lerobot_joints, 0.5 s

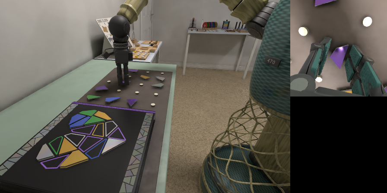R joints 130 29 29 104 -57 -51 44, 743 -215 813, 0 0 -100, -1 -100 0, 41. Torso joints 510. Camera 743 477 1110, -13 -86 -50, -99 15 0
{"j1.pos": 130.3, "j2.pos": 29.0, "j3.pos": 29.4, "j4.pos": 104.2, "j5.pos": -57.1, "j6.pos": -50.8, "j7.pos": 44.2, "grip.pos": 37, "t1.pos": 510.3}

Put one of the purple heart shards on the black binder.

{"j1.pos": 129.9, "j2.pos": 29.3, "j3.pos": 29.8, "j4.pos": 104.3, "j5.pos": -57.7, "j6.pos": -50.8, "j7.pos": 44.6, "grip.pos": 22, "t1.pos": 511.3}
